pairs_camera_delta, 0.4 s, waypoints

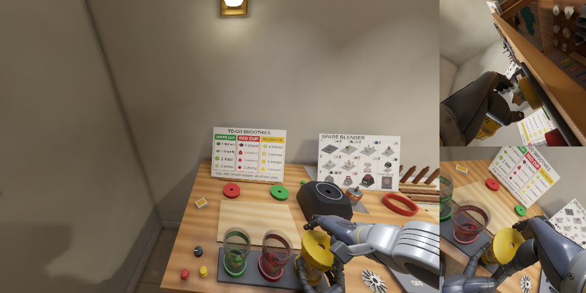R 285 282 410, 0 87 49, -6 -49 87, 96, tips 15 -13 123, 24 106 124, 6 106 125, -10 41 60, -22 40 53. L 286 369 455, 8 -34 94, -100 -4 7, 57, tips 16 -10 125, 20 -82 125, 3 -84 126, -13 -85 121, -28 -87 110. Base. Camera 615, 0 -87 -50

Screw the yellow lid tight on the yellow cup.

R: position x=+1 y=-14 z=-7 rotation rx=-0.1 ry=-29.4 rz=-17.1 thumb thumb_x=+0 thumb_y=+1 thumb_z=+0 index index_x=+0 index_y=-1 index_z=+1 middle middle_x=+1 middle_y=+1 middle_z=+0 ring ring_x=+0 ring_y=-2 ring_z=+4 little little_x=+1 little_y=-1 little_z=+6 | L: position x=+0 y=+1 z=+0 rotation rx=+0.0 ry=+0.0 rz=-0.1 grip=-14 thumb thumb_x=+5 thumb_y=-59 thumb_z=-25 index index_x=+0 index_y=+36 index_z=-10 middle middle_x=+1 middle_y=+22 middle_z=-5 ring ring_x=+0 ring_y=+9 ring_z=-1 little little_x=+0 little_y=+1 little_z=+0 | base forward=+0 left=+0 turn_left=+0.0
